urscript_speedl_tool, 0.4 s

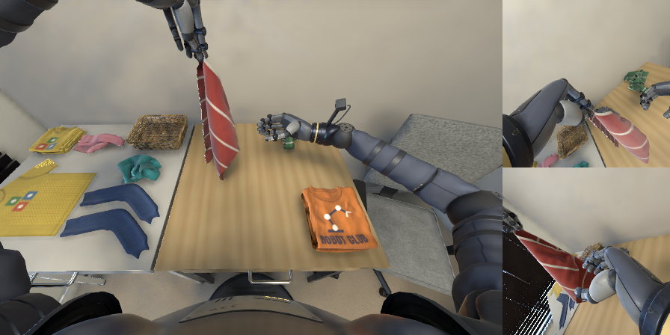R 42 347 408, -93 11 -35, -36 1 93, 44, tips 15 17 125, 21 77 125, 4 76 125, -13 77 122, -27 79 109. L -110 145 428, 12 98 15, -19 17 -97, 0, tips 15 -41 125, 22 -50 126, 5 -46 125, -12 -47 122, -28 -49 109. Base. Head 0 52. Camera 1408, 0 79 61, 100 0 0

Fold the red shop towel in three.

speedl(in_tool([0.007, 0.008, -0.001, 0.09, 0.02, -0.02]), a=5) # right
rq_move(138) # right
set_thumb([0.000, 0.000, 0.000]) # right
set_index([0.000, 0.000, 0.000]) # right
set_middle([0.000, 0.000, 0.000]) # right
set_ring([0.000, 0.000, 0.000]) # right
set_little([0.000, 0.000, 0.000]) # right
speedl(in_tool([0.007, 0.009, -0.002, -0.05, 0.10, 0.56]), a=5) # left
rq_move(255) # left
set_thumb([0.000, 0.000, 0.000]) # left
set_index([0.000, 0.000, 0.000]) # left
set_middle([0.000, 0.000, 0.000]) # left
set_ring([0.000, 0.000, 0.000]) # left
set_little([0.000, 0.000, 0.000]) # left
set_base([0.000, 0.000, 0.000])
set_head([0.00, 0.00])
